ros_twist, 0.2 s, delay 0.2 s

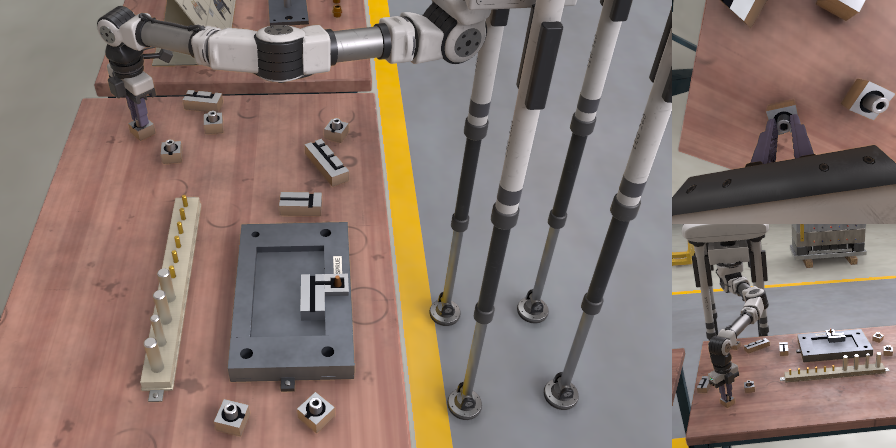R 906 -61 896, 0 0 -100, -62 79 0, 19. Base. Camera 562 1334 1895, -4 -71 -70, -100 7 -1

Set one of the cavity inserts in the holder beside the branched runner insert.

twist: {linear: {x: -0.072, y: 0.116, z: 0.131}, angular: {x: 0.01, y: 0.01, z: -0.45}}
gripper: {position: 0.000}
cmd_vel: {linear: {x: 0.000, y: 0.000}, angular: {z: 0.00}}
